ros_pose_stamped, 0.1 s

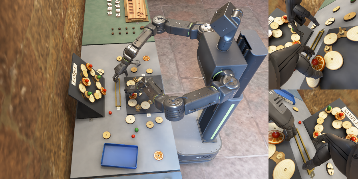R 605 -96 103, 0 0 -100, 84 54 0, 73, tips 13 -4 105, 20 82 105, 5 82 105, -9 34 55, -18 33 50. L 536 5 55, 0 0 -100, -87 50 0, 59, tips 12 -3 104, 20 -75 106, 5 -75 105, -8 -34 55, -18 -33 49. Base. Camera 598 868 1259, -5 -60 -80, -100 7 1
right_pose: {position: {x: 0.6053, y: -0.0959, z: 0.1026}, orientation: {x: -0.480, y: -0.877, z: -0.001, w: 0.001}}
right_gripper: {position: 0.0732}
right_thumb: {thumb_x: 0.0127, thumb_y: -0.0038, thumb_z: 0.1045}
right_index: {index_x: 0.0200, index_y: 0.0822, index_z: 0.1051}
right_middle: {middle_x: 0.0053, middle_y: 0.0818, middle_z: 0.1051}
right_ring: {ring_x: -0.0085, ring_y: 0.0339, ring_z: 0.0553}
right_little: {little_x: -0.0177, little_y: 0.0326, little_z: 0.0497}
left_pose: {position: {x: 0.5365, y: 0.0053, z: 0.0549}, orientation: {x: 0.502, y: -0.865, z: 0.000, w: 0.002}}
left_gripper: {position: 0.0590}
left_thumb: {thumb_x: 0.0125, thumb_y: -0.0033, thumb_z: 0.1043}
left_index: {index_x: 0.0201, index_y: -0.0749, index_z: 0.1056}
left_middle: {middle_x: 0.0051, middle_y: -0.0750, middle_z: 0.1048}
left_ring: {ring_x: -0.0085, ring_y: -0.0342, ring_z: 0.0552}
left_little: {little_x: -0.0178, little_y: -0.0331, little_z: 0.0494}
base: {forward: 0.0000, left: 0.0000, turn_left: 0.000}

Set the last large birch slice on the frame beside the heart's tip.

right_pose: {position: {x: 0.6055, y: -0.0959, z: 0.1024}, orientation: {x: -0.480, y: -0.877, z: -0.001, w: 0.001}}
right_gripper: {position: 0.0733}
right_thumb: {thumb_x: 0.0127, thumb_y: -0.0030, thumb_z: 0.1045}
right_index: {index_x: 0.0200, index_y: 0.0820, index_z: 0.1059}
right_middle: {middle_x: 0.0052, middle_y: 0.0826, middle_z: 0.1058}
right_ring: {ring_x: -0.0086, ring_y: 0.0340, ring_z: 0.0549}
right_little: {little_x: -0.0174, little_y: 0.0325, little_z: 0.0496}
left_pose: {position: {x: 0.5367, y: 0.0061, z: 0.0612}, orientation: {x: 0.502, y: -0.865, z: 0.000, w: 0.002}}
left_gripper: {position: 0.0594}
left_thumb: {thumb_x: 0.0125, thumb_y: -0.0035, thumb_z: 0.1044}
left_index: {index_x: 0.0202, index_y: -0.0748, index_z: 0.1056}
left_middle: {middle_x: 0.0053, middle_y: -0.0755, middle_z: 0.1050}
left_ring: {ring_x: -0.0085, ring_y: -0.0342, ring_z: 0.0553}
left_little: {little_x: -0.0180, little_y: -0.0331, little_z: 0.0500}
